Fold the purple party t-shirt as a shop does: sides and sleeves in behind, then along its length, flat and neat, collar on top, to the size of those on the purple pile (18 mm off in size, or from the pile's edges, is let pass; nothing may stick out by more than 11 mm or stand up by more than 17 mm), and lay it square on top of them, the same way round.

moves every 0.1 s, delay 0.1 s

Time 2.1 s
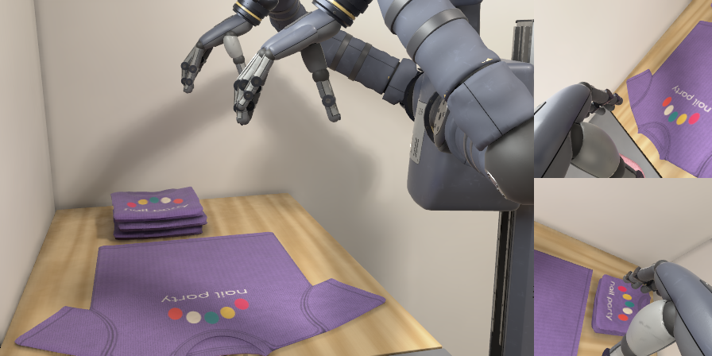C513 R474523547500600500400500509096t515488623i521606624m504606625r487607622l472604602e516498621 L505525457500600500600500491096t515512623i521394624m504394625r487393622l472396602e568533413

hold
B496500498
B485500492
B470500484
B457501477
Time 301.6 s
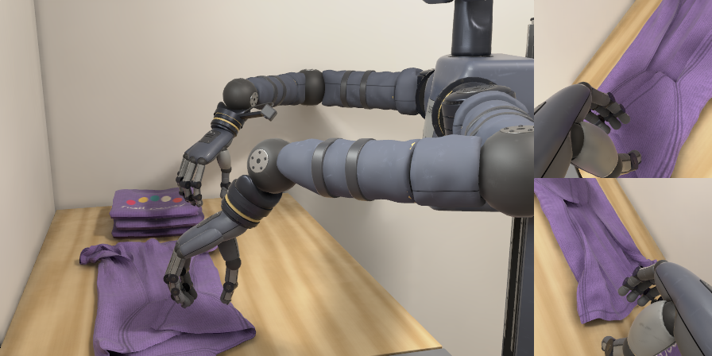C513 R467579554499600499432499427055t515512624i521582625m504582626r487583621l473585609e523533643 L475591460500600500599500483036t515479625i521428625m504427626r488427621l472425609e564534408

L502517500
L501513500
L501509501
L501505501
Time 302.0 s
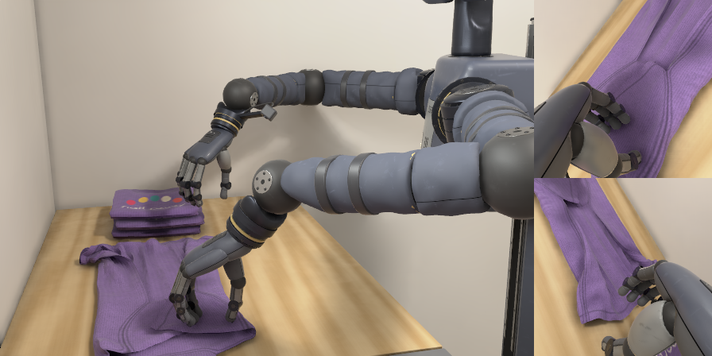C513 R467579554499600499432499427055t515512624i521582625m504582626r487583621l473585609e523533643 L477598460501600500598499483036t515479625i521428625m504427626r488427621l472425609e564535408

hold
Lm500501500
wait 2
L499500500
L497500500500502500500
L495500501500503500500
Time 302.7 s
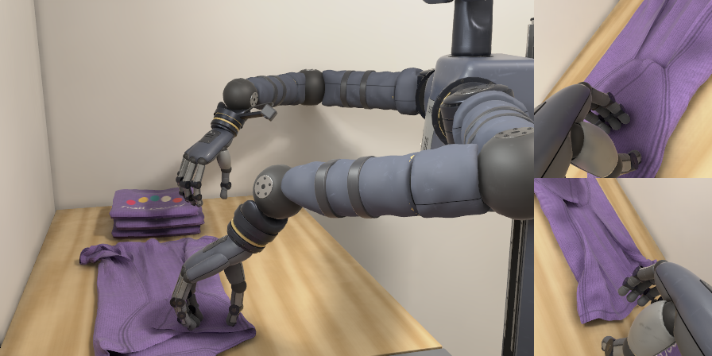C513 R467579554499600499432499427055t515512624i521582625m504582626r487583621l473585609e523533643 L477600460501600500598499483036t515479625i521428625m504428625r488427621l472425609e564535408

L494500501500504500500i501500500
L493500501500505500500
L492500501500506501500
L492500502500506501500
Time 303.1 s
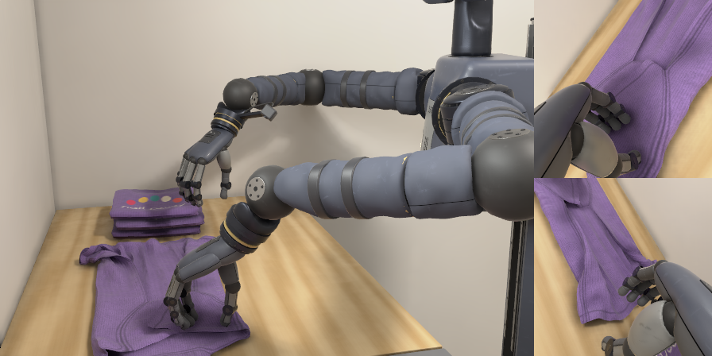C513 R467579554499600499432499427055t515512624i521582625m504582626r487583621l473585609e523533643 L474600460501600500597499477035t515479625i521428625m504428625r488427621l472425609e562535408

L492500502500506500500m500499500
L492500501500506500500
L492500501500506500500i499500500
L492500502500506500500
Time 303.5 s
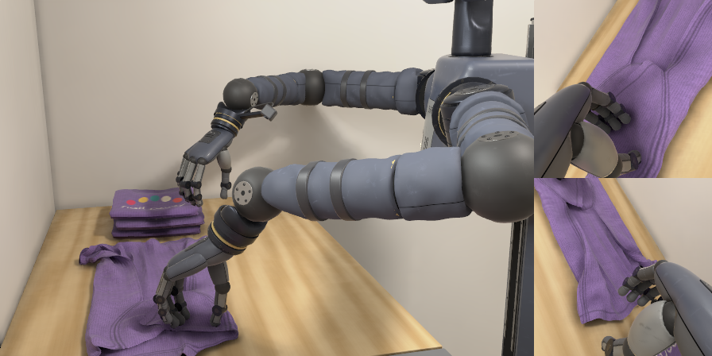C513 R467579554499600499432499427055t515512624i521582625m504582626r487583621l473585609e523533643 L471600461500600500595500468035t515479625i522428625m504428625r488427621l472425609e559536409

L492500502500506500500i499499500m500499500
L493500501500505500500i500499500
L494500501500504500500e495498501
L496500501500503500500m500499500e496497500
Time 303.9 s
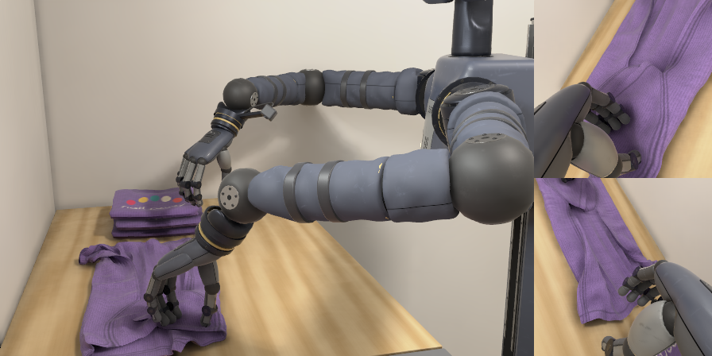C513 R467579554499600499432499427055t515512624i521582625m504582626r487583621l473585609e523533643 L467600461500600500592500460036t515479625i521428625m504428625r488427621l472425609e556537410

L497500500500502500500
hold
hold
hold
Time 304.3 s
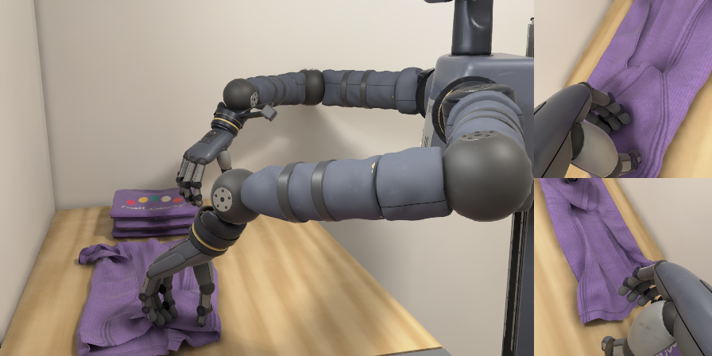C513 R467579554499600499432499427055t515512624i521582625m504582626r487583621l473585609e523533643 L466600462500600500590500457036t515479625i521428625m504428625r488427621l472425609e555536410

Lm499499500
hold
L501500500
L502500500500499500500
L504500500500498500500
L506500500500497501500m501501500
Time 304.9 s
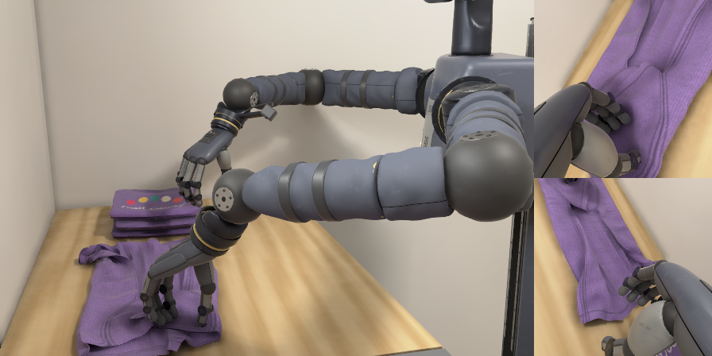C513 R467579554499600499432499427055t515512624i521582625m504582626r487583621l473585609e523533643 L467599462500600500591500458036t515479625i521427625m503427625r488427621l472425609e555536410

L507500499500495500500
L508500499500494500500
L508500499500494500500
L509500499500494500500
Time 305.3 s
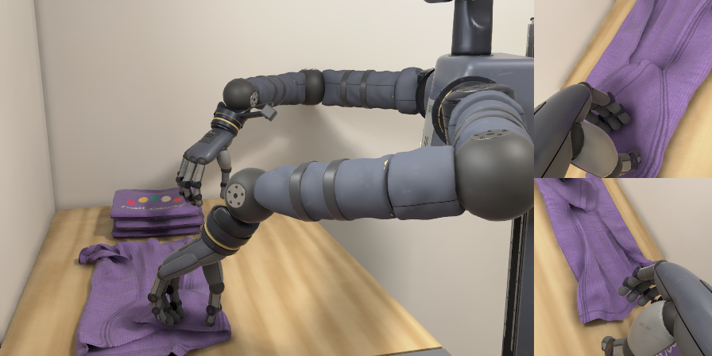C513 R467579554499600499432499427055t515512624i521582625m504582626r487583621l473585609e523533643 L470599461500600500594500465036t515479625i521427625m504428625r488427621l472425609e558536409

L509500498500494500500
L509500499500495500500i500501500
L509500499500494500500
L509500499500494500500
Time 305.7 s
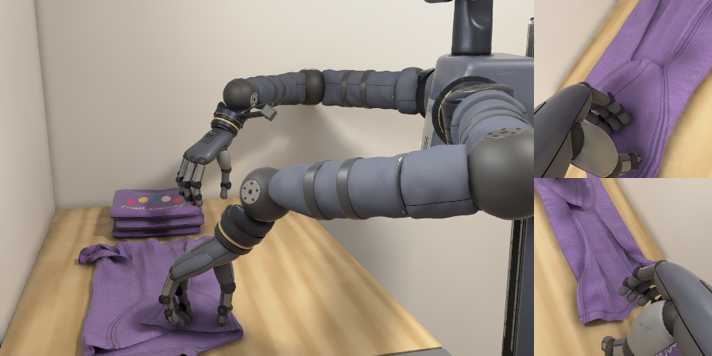C513 R467579554499600499432499427055t515512624i521582625m504582626r487583621l473585609e523533643 L473599461499600500596501473036t515479625i521427625m504428625r488427621l472425609e561535408

L508500499500495500500
L507501499500495500500
L506501499500496500500
L504500499
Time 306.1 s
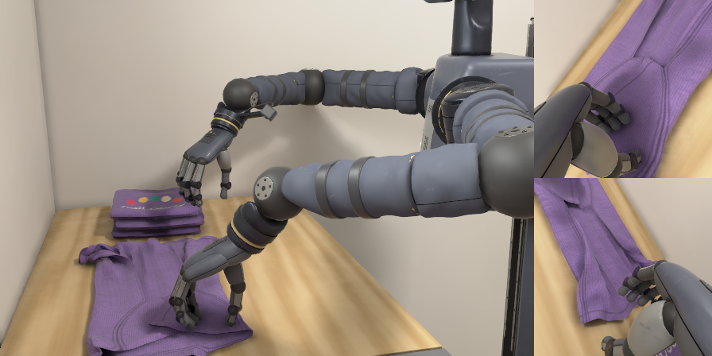C513 R467579554499600499432499427055t515512624i521582625m504582626r487583621l473585609e523533643 L477600460499600500598501481036t515479625i521428625m504428625r488427621l472425609e564535408

L503500500500499499500
hold
hold
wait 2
L499493501
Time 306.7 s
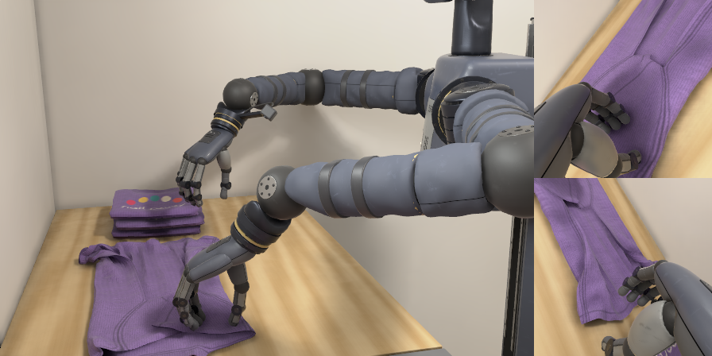C513 R467579554499600499432499427055t515512624i521582625m504582626r487583621l473585609e523533643 L478600460500600500598500482036t515478625i521428625m504428625r488427621l472425609e565535408

L498486501
L497478502
L495474504
L490475508499500501500
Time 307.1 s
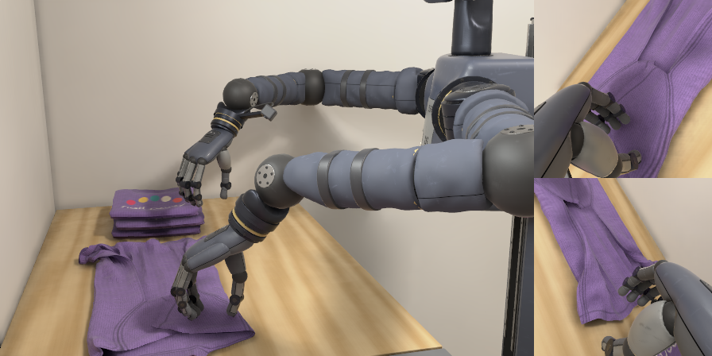C513 R467579554499600499432499427055t515512624i521582625m504582626r487583621l473585609e523533643 L477594461500600500598500482035t515478625i521428625m504428625r488427621l472425609e565534408

L486479511
L481482516500501501500
L476484521
L472486526500501502500
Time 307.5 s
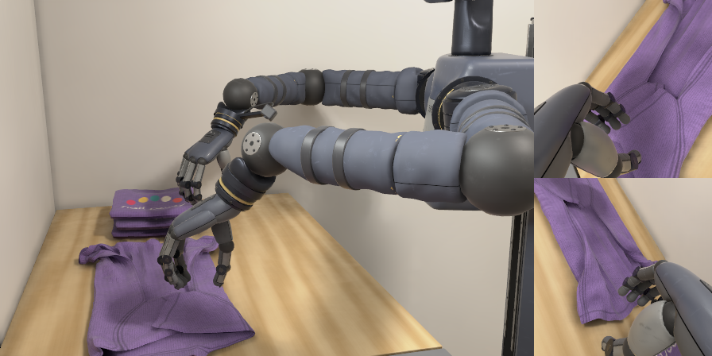C513 R467579554499600499432499427055t515512624i521582625m504582626r487583621l473585609e523533643 L471585465499600500598501482035t515478625i521428625m504428625r488427621l472425609e558534409

L470488529499502502500e461499515
L468491530e459497519
L467492531500501502500
L468494531500501502500
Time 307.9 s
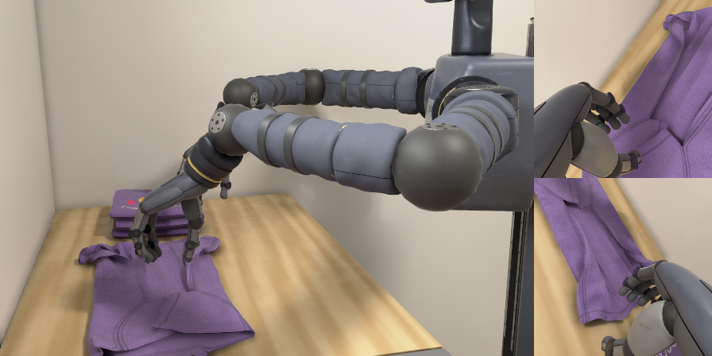C513 R467579554499600499432499427055t515512624i521582625m504582626r487583621l473585609e523533643 L458579477497600499598503480035t515478625i521428625m504428625r488427621l472425609e541534416

L469496530500502502500
L471498529499502502500
L473499528499502502500
L473500528500502503500
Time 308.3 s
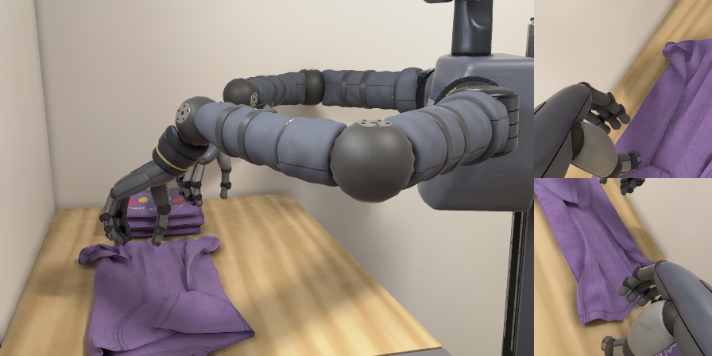C513 R467579554499600499432499427055t515512624i521582625m504582626r487583621l473585609e523533643 L444578490495600498597505477035t515478625i521428625m504428625r488427621l472425609e526535426

L473501528500502503500e476498525
L474501528
L473499528499501502500
L474501528499502503500
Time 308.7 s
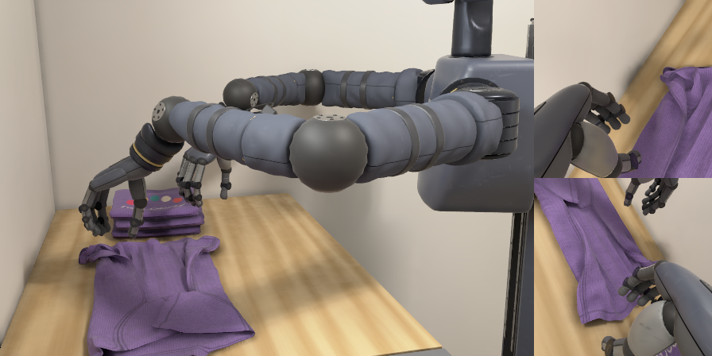C513 R467579554499600499432499427055t515512624i521582625m504582626r487583621l473585609e523533643 L432578502492600498596507475035t515478625i521428625m504428625r488427621l472425609e515534437

L474502528499502503500
L474503529500502502500
L474503529500502502500
L477503526500502502500
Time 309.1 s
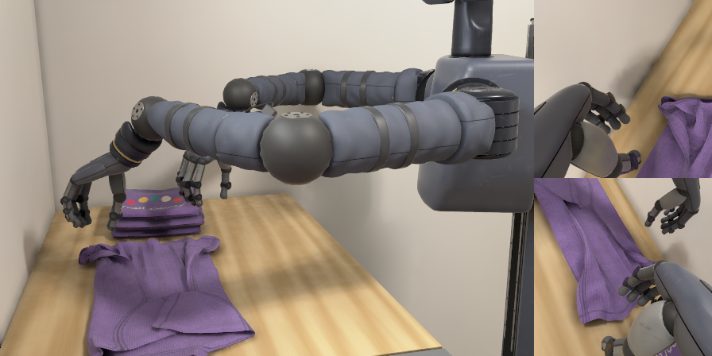C513 R467579554499600499432499427055t515512624i521582625m504582626r487583621l473585609e523533643 L420579514489599497595510472035t515478625i521428625m504428625r488427621l472425609e506536451

L481503522500501502500
L486502515500501502500
L491501510
L496500505
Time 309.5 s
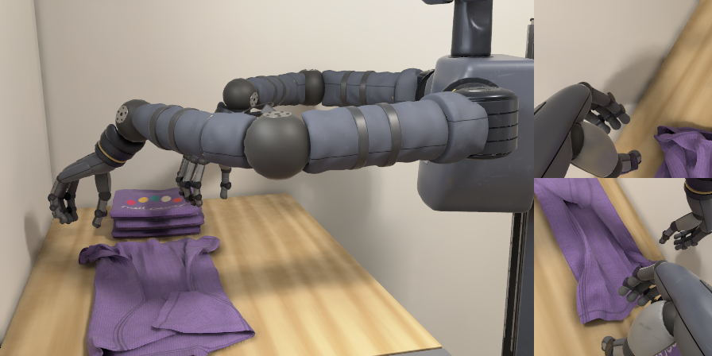C513 R467579555499600499432499427055t515512624i521582625m504582626r487583621l473585609e523533643 L412580524487599497595511469035t515478625i521428625m504428625r488427621l472425609e501537463

hold
hold
R501501499500502500500t500504500i500496500m500495499r500496500l500495500 L499501500500499500500
R501503498500504499500t500512500i500488500m500487499r500488500l500488500 L497503501500497500500
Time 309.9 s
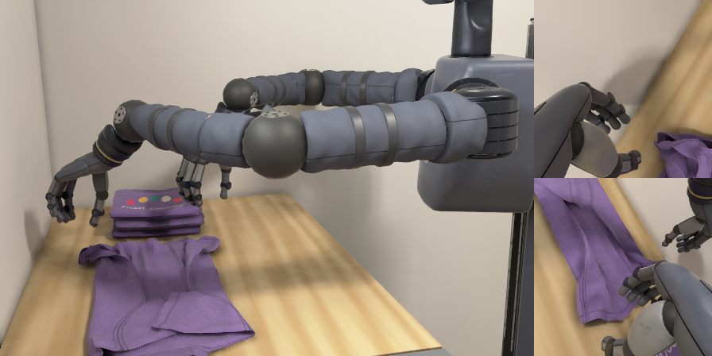C513 R467579554499600499431499427055t515512624i521582625m504581626r487583621l473585609e523533643 L410580525486599497594512469035t515478625i521428625m504428625r488427621l472425609e501537465

R502505496501506499500t500512500i500488500m500488500r500488500l500488500 L496505503500496500500
R503507495501507500500t500502500i500499500m499500500r500494500l500495500 L495507503501495499500
R504509494500509500500t501512498i500495499m500498499r500496500l500497500 L494509503501493499500
R504512495500511500500t500502500i500497500m500497500 L494511504501492499500
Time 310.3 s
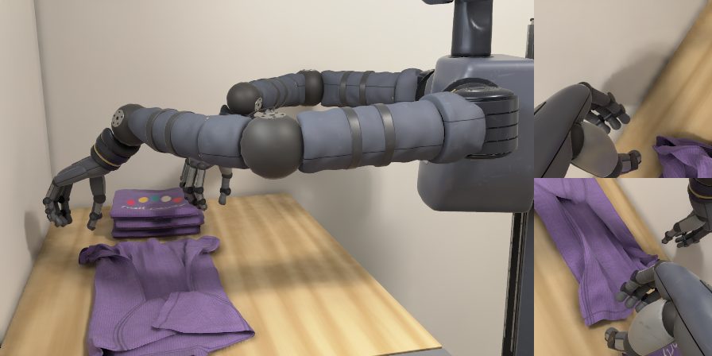C513 R468582553500600500425500434036t515521624i521573625m504572625r487571621l472573609e522533641 L408583526488599497596511476035t515478625i521428625m504428625r488427621l472425609e500538468

R503513496500512500500t499502500 L495512504501492499500e498502513
R502514496500511500500t500505499i500498500m500499500 L496513503501492499500e498502512
R502514496500509500500t501517495i500492498m500496498 L498513502501493499500e499503509
R502516497501508500500t500501500i500499500m500499500 L499515501500495499500
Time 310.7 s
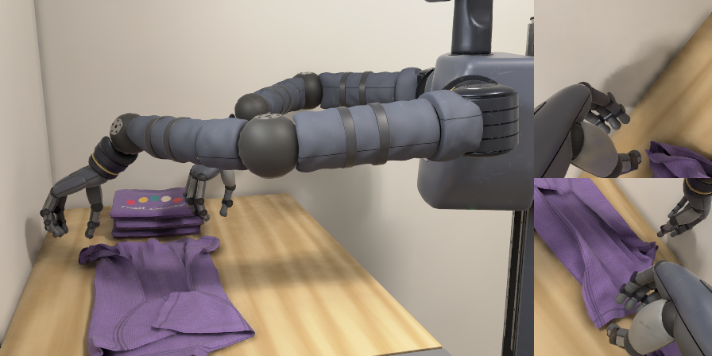C513 R470588551500600500415500448023t516529623i521567625m504568625r487569621l472571609e521535639 L406588527490599497599510488035t515478625i521428625m504428625r488427621l472425609e499539474

R501516498500506500500t499492502i500503501m500501501 L499515501500496499500
R501517499500505500500 L500517501501496499500
R501515500500505500500 L500515501501497499500
R501514499500504500500 L500513500500498499500
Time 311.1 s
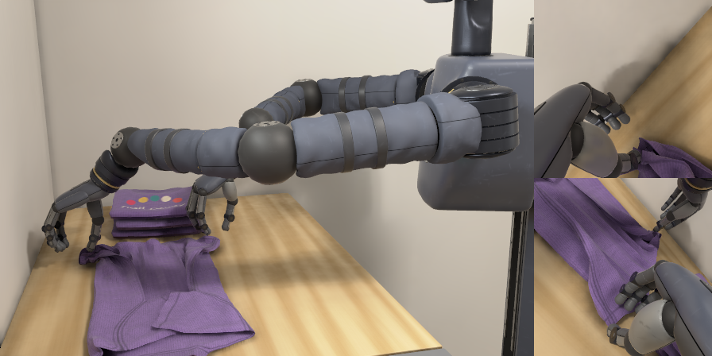C513 R470595550501600500410501456027t515526624i521568625m504568625r487569621l472571609e520539637 L406595528491600498599509494035t515478625i521428625m504428625r488427621l472425609e498542477

R500511499500503500500 L500510500500498499500
R500507500 L500507500
R500503500
hold
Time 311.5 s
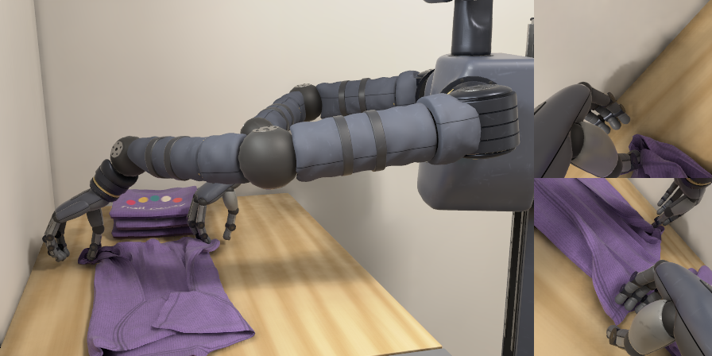C513 R470599550501600500409501459028t515525624i521568625m504568625r487569621l472571609e520542636 L406599528493600498600507496035t515478625i521428625m504428625r488427621l472425609e498544479

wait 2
R500501500 L500501500
R500502500 L500502500
R501503500
R501503500 L500501500t500501499
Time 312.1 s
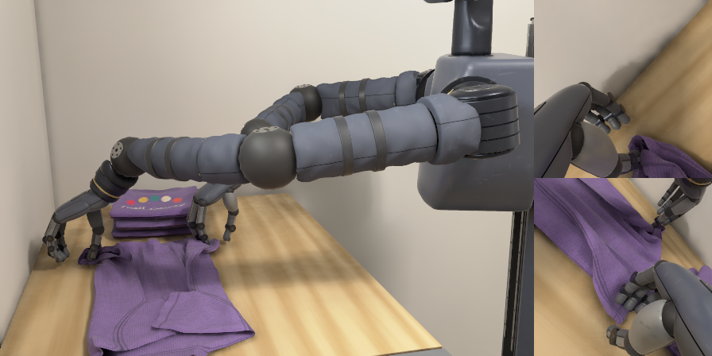C513 R470599550501600500409501459028t515525624i521568625m504568625r487569621l472571609e520542636 L406599528493600498600507496035t515478625i521428625m504428625r488427621l472425609e498545479

R500503500 L500502500
R500503500
Lt499500500
L500502500
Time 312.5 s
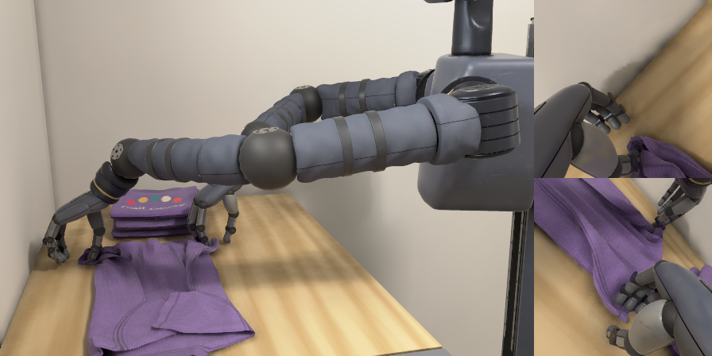C513 R470600550500600500409500459028t515525624i521568625m504568625r487569621l472571609e520543636 L406600528493600498600507496036t515479624i521428625m504428625r488427621l472425609e498545479

R500503500
L500502500
Lt500500501
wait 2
Rm500501501 L500503500
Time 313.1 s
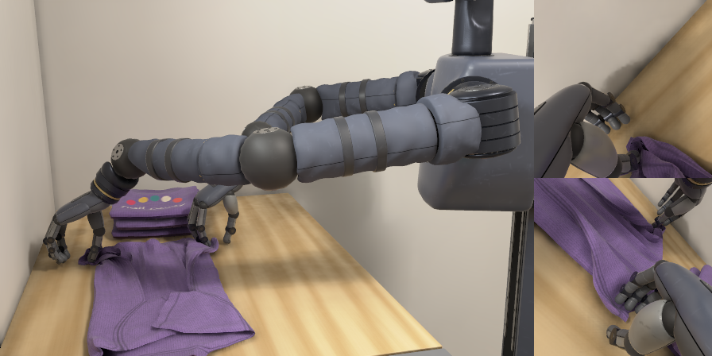C513 R470600550500600500409500459028t515525624i521568625m504568625r487569621l472571609e520543636 L406600528493600498600507496035t514478624i521428625m504428625r488427621l472425609e498545479

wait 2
Rt500504500i500496500m500497500r500496500l500496500 Lt501496500i500504500m500503500r500504500l500505500
Rm500496500l500495500 Lt501495500i500505500m500504500r500505500
Rt500504500i500495500m500496500r500496500l500495500 Lt501495500i500505500m500504500r500505500l500505500
Rt500504500i500495500m500496500r500496500l500495500 Lt500495500i500505500m500504500r500505500l500505500
Ri500495500m500496501r500496500l500495500 Lt500495500i500505500m500504500r500505500l500505500
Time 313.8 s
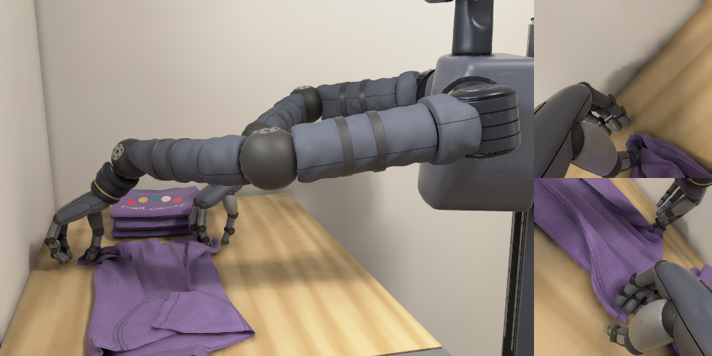C513 R470600550500600500409500459020t515529624i521564625m504564625r487565621l472566609e520543636 L406600528493600498600507496027t515474625i521433625m504432625r488432621l472430609e498545479

Rt500504500i500495500m500496501r500496500l500495500 Lt500495500i500505500m500504500r500505500l501505500
Rt500504500i500495500m500496501r500496500l500495500 Lt501495500i500505500m500504500r500505500l501505500
Rt500504500i500495500m500496500r500496500l500495500 Lt501495500i500505500m500504500r500505500l500505500
Rt500504500i500495500m500495500r500496500l500495500 Lt500495500i500505500m500504500r500505500l500505500
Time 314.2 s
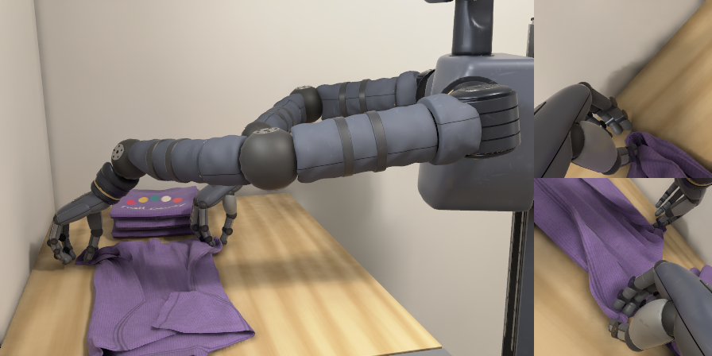C513 R470600550500600500409500459010t515534624i521558626m504559625r487560621l472560609e520543636 L406600528493600498600507496016t515469625i521439625m504437625r488438622l473437609e498545479

R501504501t500504500i500494500m500495500r500495500l500495500 Lt500495500i500505500m500504500r500505500l500505500
Rt500504500i500494499m500496500r500495500l501495500 Lt500494500i500506500m500504500r500505500l500505500
Rt500505500i500494499m500496501r500495500l501494500 Lt500494500i500506500m500504500r500505500l500505500
Rt500506500i500494499m500496501r500495500 L499503500t500494499i500506499m500505500r500505500l500505500
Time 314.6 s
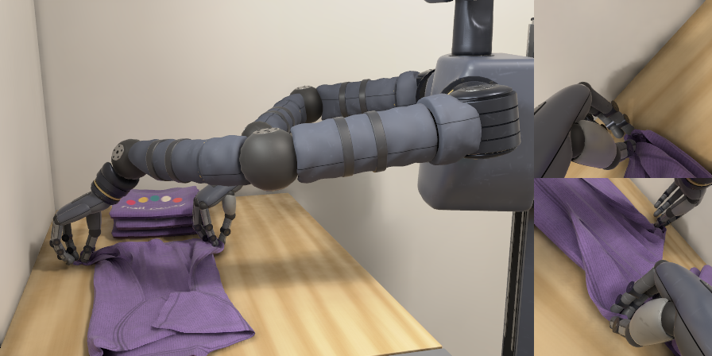C513 R470600550500600500409500459001t515537624i521553626m504554625r487555621l472554609e520543636 L406600528493600498600507496007t515464625i521444626m504441625r488444622l472443609e498545479

Rt500507499m501500500r500495500 Lt501493499i500506498m500505500r500505500l500505500
Rt501515495i499491497m500496498 Lt501493499m500505500r500505500l500504500
Rt503527489i498485494m500493497 Lt501494500i500503499m500505500
Rt504536482i497480491m501490496 Lm500505500
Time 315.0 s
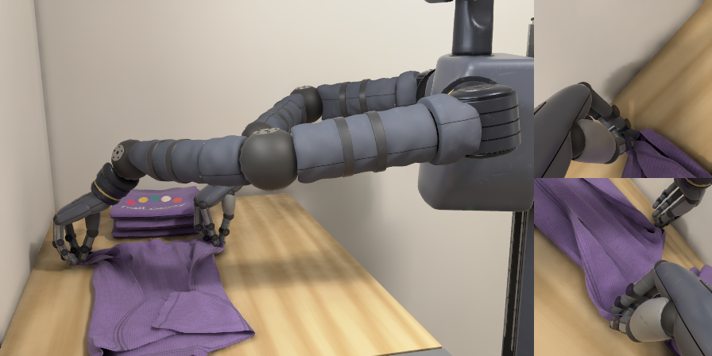C513 R470600550500600500409500459000t515538626i522551626m504552625r487548622l473549609e520543636 L406600528492600498600507496000t514459625i521451625m504447625r487450622l472449609e498545479

L499503499i499500500m500501500
Rm501491496 Lt502483495i499509497m500505498
Ri496481491 Lt504471488i498516494m501508496
Lt506464482i498521490m501511494
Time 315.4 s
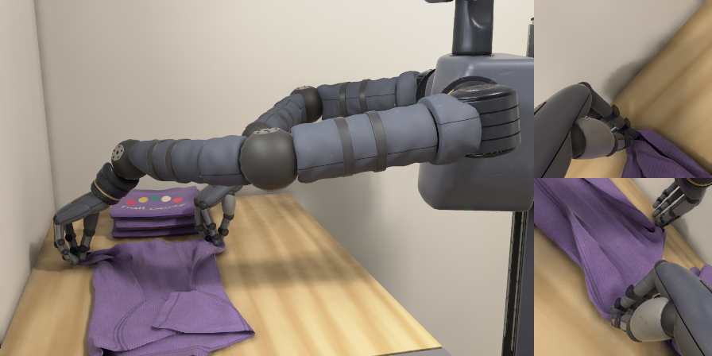C513 R470600550500600500409500459000t514541625i522550626m505550625r487547621l473549609e520543636 L406600528492600498600508496000t513457625i521449626m504450626r487453622l472451609e498545479

Lt506465482m501512494
Ri496481491 Li496519491
R500504500 Lt506469484
L500503499
hold
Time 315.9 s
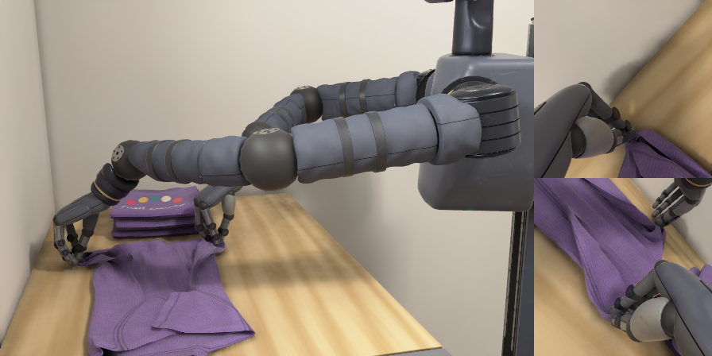C513 R470600550500600500409500459000t514541625i522550626m505550625r487547621l473549609e520543636 L406601528492600498600508496000t513451624i522451625m504449627r487453622l472451609e498545479

L499503500
hold
hold
hold
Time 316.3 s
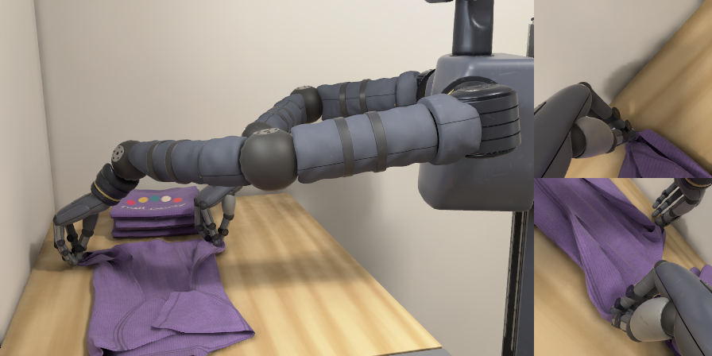C513 R470601550500600500409500459000t514541625i522550626m505550625r487547621l473549609e520543636 L406601528492600498600508496000t513451624i522451625m504450627r487453622l472451609e498545479

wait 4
R500501501 L500502500
R500499501 L500499501500502499500
R500496501 L499495501500504500500
R501492501 L499491502500504501500
R501488502 L500488503500505501500
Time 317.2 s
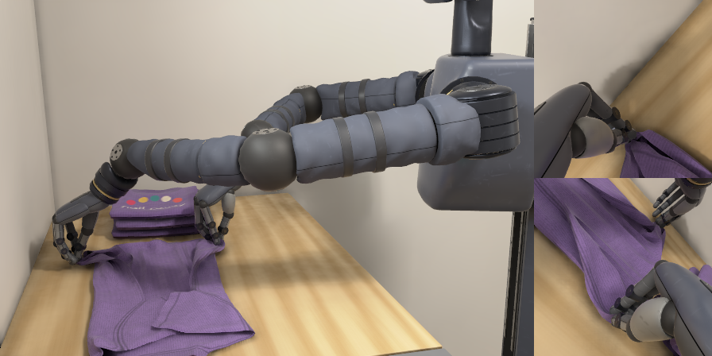C513 R470599550501600500409501459000t514541625i522550626m505550625r487547621l473549609e520543636 L406599528492600498599508493000t513451624i522451625m504449627r487453622l472451609e498545479

R501486502 L501486504499506501500
R501486502 L500485503499506501500
R501487501 L500486503500506500500
R501488501 L500488503500505500500
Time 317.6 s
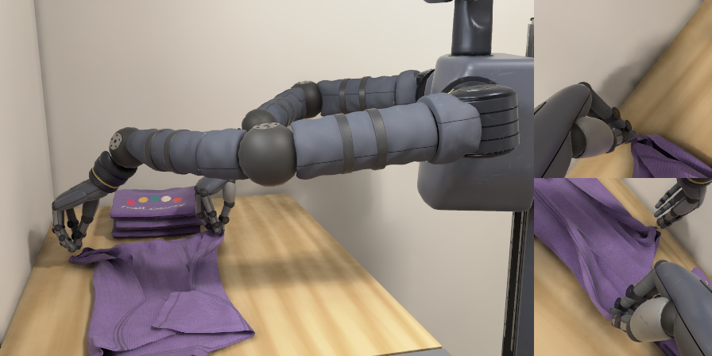C513 R471594551501600500409501459000t514541625i522550626m505550625r487547621l473549609e521540637 L406593530491600498598509484000t513451624i522451625m504449627r487453622l472451609e498543478

R501489501 L500490503500504500500
R501492501 L500493502500503500500t502506500i499498500m500500498r500496500l500497500
R500495501 L500495501500503501500
hold
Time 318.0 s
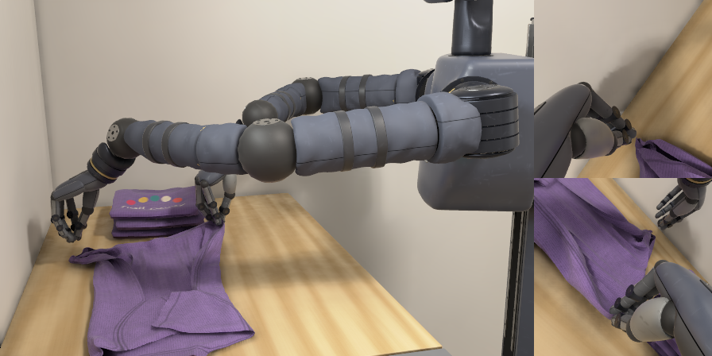C513 R471590551501600500409501459000t514541625i522550626m505550625r487547621l473549609e521538638 L406590531491600498597509479000t513454624i521450626m504448626r488451622l472449609e498541477

Lt504484493i499509496m500506497
Lt503489496i500506498m500504499
Lt502498500i501501500m499501500
Lt502500500
Li500501500
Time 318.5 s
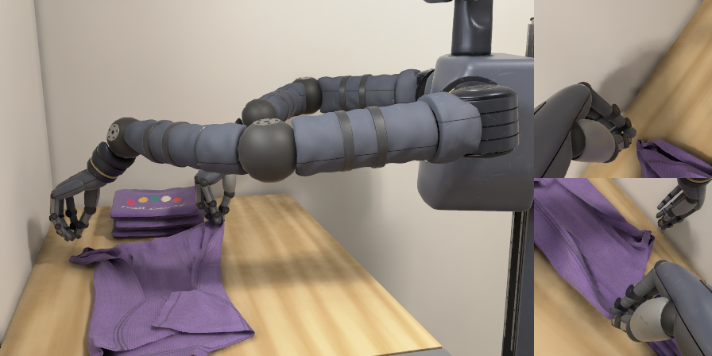C513 R471589551501600500409501459000t514541625i522550626m505550625r487547621l473549609e521538638 L406589531490599498597509478000t513455623i522449626m503449626r487449622l472448609e498541477

Lt501500499i500501500
hold
hold
hold
hold
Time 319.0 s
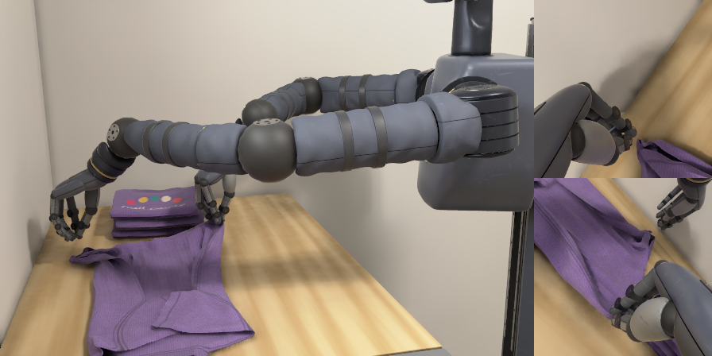C513 R471589551501600500409501459000t514541625i522550626m505550625r487547621l473549609e521538638 L406589531490599498597509478000t513456623i523450626m503449626r487449622l472448609e498541477

hold
hold
hold
hold
hold
Lm501501500
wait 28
Li500499500
hold
Li500500499m500501499
Lt500501500i500499501m500499500r500498500l500498500
L501499500499502500500t500513502i502489503m500492501r499488501l498490501
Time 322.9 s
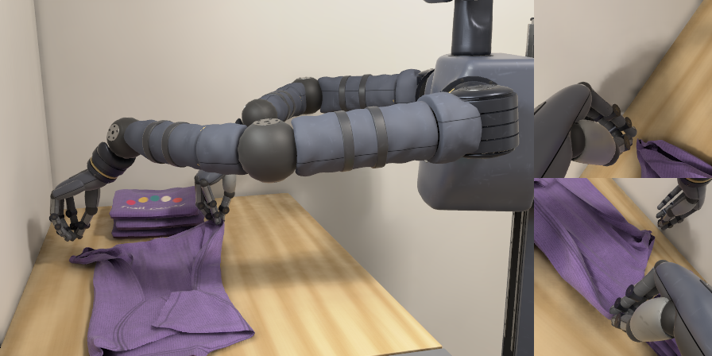C513 R471589551501600500409501459000t514541625i522550626m505550625r487547621l473549609e521538638 L406589531490599498597509478000t513456623i523449626m504449626r487449622l472448609e498541477

L501499500499504500500t500527501i501478502m499473503r500477501l499476501
L501499500499506500500t500529500i501475500m500474500r500476500l501474500
L502500499499508501500i499482499m500484498r501486499l502482499
L502501499499510501500t501508500i498490498m501493498r500491499l502492499
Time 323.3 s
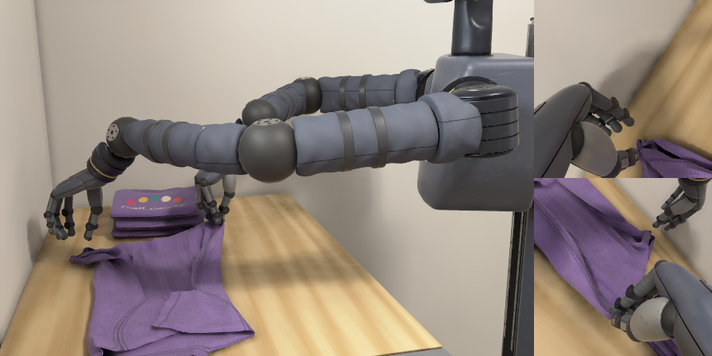C513 R471589551501600500409501459000t514541625i522550626m505550625r487547621l473549609e521538638 L406589531490599497596509472037t513480624i524429628m503427628r487428623l471425611e498541476

L502501499499511501500
L502500500500511501500
L502500500500510501500
L502501500499510501500i499500500
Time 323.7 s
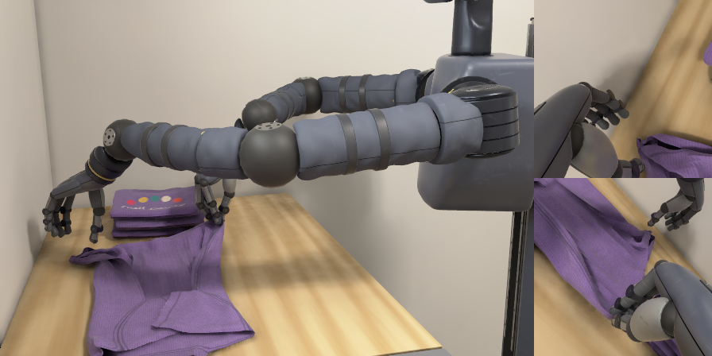C513 R471589551501600500409501459000t514541625i522550626m505550625r487547621l473549609e521538638 L407589531488599498590510458053t514488624i522419626m504420626r487419622l473418610e499542473

L502501500499511501500t501499500
L502501500499511501500
L501501499499511501500
L501502499499510501500
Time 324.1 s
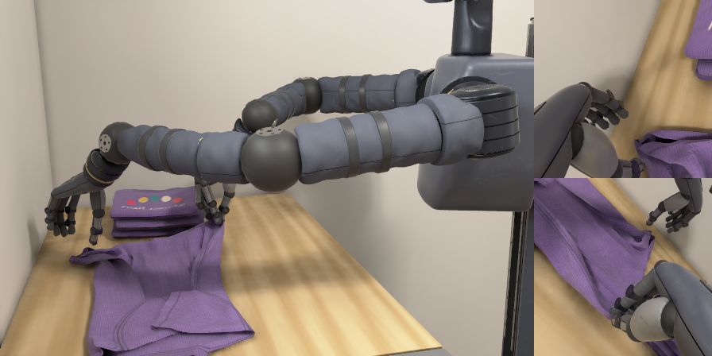C513 R471589551501600500409501459000t514541625i522550626m505550625r487547621l473549609e521538638 L408590531486599498582511444053t515487624i521419626m504420626r487419622l473417610e499544472

L501502500499510500500
L501502500499511501500e500500501
L502502500499511501500
L501502499498510501500
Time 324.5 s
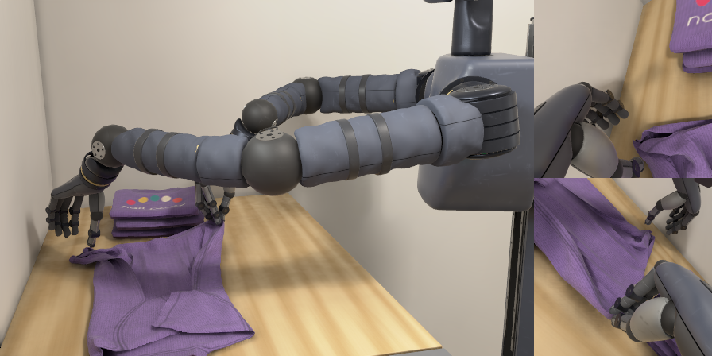C513 R471589551501600500409501459000t514541625i522550626m505550625r487547621l473549609e521538638 L408591531485599499572510431052t515487624i521419626m504420626r487419622l473417610e499545472

L501503500498510501500
L501507501499511501500
L501509501499510501500
L501511500498509501500
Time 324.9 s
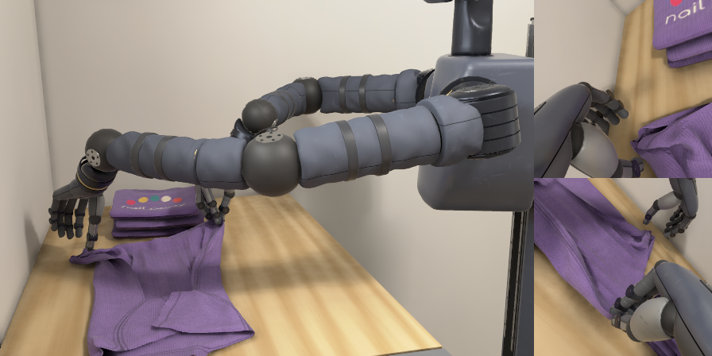C513 R471589551501600500409501459000t514541625i522550626m505550625r487547621l473549609e521538638 L408593530483599499560510420052t515487624i521419626m504420626r487419622l473417610e499546474

L501509500498507501500
L501506500499505500500
L500503500
L500502500500501500500
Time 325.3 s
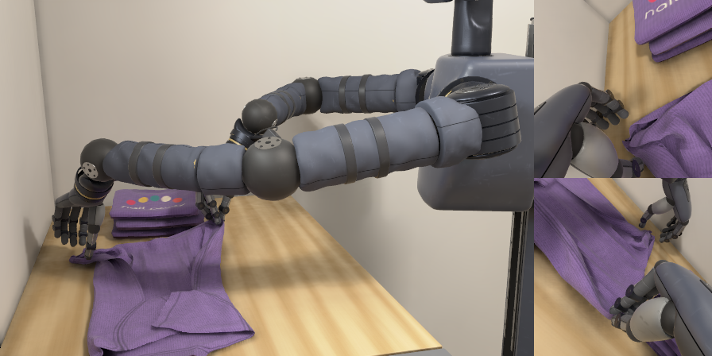C513 R471589551501600500409501459000t514541625i522550626m505550625r487547621l473549609e521538638 L409596530482598499551508414052t515487624i521419626m504420626r487419622l473417610e499548477

hold
hold
hold
L501502500499500500500
L502505500498500500500
